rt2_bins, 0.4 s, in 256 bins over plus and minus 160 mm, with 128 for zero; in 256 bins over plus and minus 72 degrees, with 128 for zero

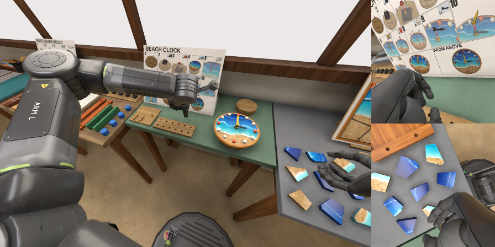R 435 -271 899, 71 34 -61, -55 -26 -79, 20, tips 15 30 125, 21 65 125, 4 65 125, -13 65 121, -27 67 109. L 526 217 857, 1 2 -100, -75 -66 -2, 6, tips 18 -32 106, 18 -63 108, 6 -43 74, -10 -40 66, -21 -40 59. Base. Camera 158 31 1253, 59 29 -75, 37 -93 -7

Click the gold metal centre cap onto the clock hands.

0 128 128 128 128 128 128 200 128 128 128 128 128 128 128 128 128 128 128 128 128 128 128 125 199 117 127 128 109 237 128 128 128 128 128 128 128 128 128 128 128 128 128 129 129 128 128 128
